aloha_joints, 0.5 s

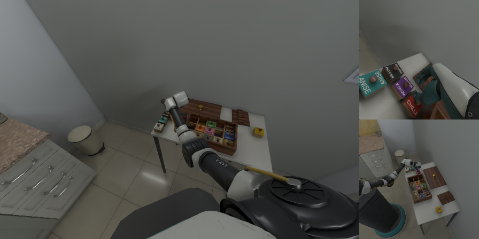R joints 42 -2 56 -14 -61 20, 671 -237 99, 4 -1 -100, 96 -28 4, 22, tips 15 28 124, 24 65 126, 6 65 125, -10 40 66, -21 39 59. Torso joints 447. Base. Camera 68 -30 699, 63 -23 -74, -35 -94 0
[0.735, -0.043, 0.981, -0.250, -1.061, 0.347, 0.23, 0.015, 0.028, 0.124, 0.024, 0.065, 0.126, 0.006, 0.065, 0.125, -0.010, 0.040, 0.066, -0.021, 0.039, 0.059, 0.447, 0.000, 0.000, 0.000]

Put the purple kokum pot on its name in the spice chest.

[0.775, -0.091, 0.813, -0.381, -0.951, 0.492, 0.23, 0.015, 0.028, 0.124, 0.024, 0.065, 0.126, 0.006, 0.064, 0.125, -0.010, 0.040, 0.065, -0.021, 0.039, 0.059, 0.447, 0.000, 0.000, 0.000]
